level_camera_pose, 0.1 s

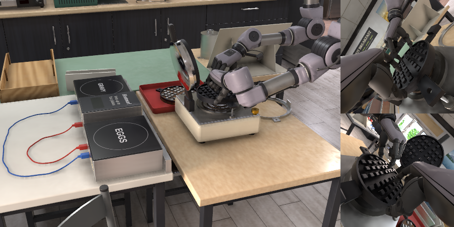R 197 589 1447, -35 93 -10, -67 -33 -66, 45, tips 14 3 124, 24 82 126, 5 43 75, -11 40 66, -27 37 60. L 169 588 1330, -32 86 40, 3 43 -90, 34, tips 14 -9 124, 23 -74 126, 5 -44 74, -11 -40 66, -27 -37 59. Base. Camera 747, 0 45 89, 100 0 0
R549647612465593490433467434045t500500500i500500500m500500500r500500500l500500500 L542647583468586540503543410034t500500500i500500500m500500500r500500500l500500500 B500500500

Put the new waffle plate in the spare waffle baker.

R548647611464593489432466435030t512539494r500499500l500500501 L543648585468585542504546411019t510462491i500500499r500500501
